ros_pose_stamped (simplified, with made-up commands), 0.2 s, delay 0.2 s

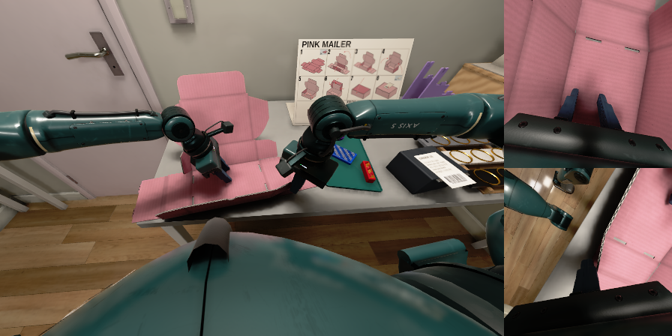R 328 -172 50, 1 8 -100, 76 65 6, 0. L 438 5 18, 2 -40 -92, -100 -3 0, 36. Base. Head -10 49. Camera 104 -14 421, 64 -12 -76, -18 -98 0
right_pose: {position: {x: 0.3285, y: -0.1717, z: 0.0500}, orientation: {x: -0.417, y: -0.908, z: -0.038, w: 0.013}}
right_gripper: {position: 0.0000}
left_pose: {position: {x: 0.4376, y: 0.0051, z: 0.0176}, orientation: {x: 0.703, y: -0.682, z: 0.147, w: 0.140}}
left_gripper: {position: 0.0356}
base: {forward: 0.0000, left: 0.0000, turn_left: 0.000}
head: {pan: -0.182, tilt: 0.862}

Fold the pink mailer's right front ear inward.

right_pose: {position: {x: 0.3828, y: -0.1291, z: 0.0474}, orientation: {x: -0.259, y: -0.961, z: -0.092, w: 0.026}}
right_gripper: {position: 0.0007}
left_pose: {position: {x: 0.4362, y: 0.0052, z: 0.0037}, orientation: {x: 0.703, y: -0.683, z: 0.141, w: 0.137}}
left_gripper: {position: 0.0360}
base: {forward: -0.0001, left: 0.0000, turn_left: 0.000}
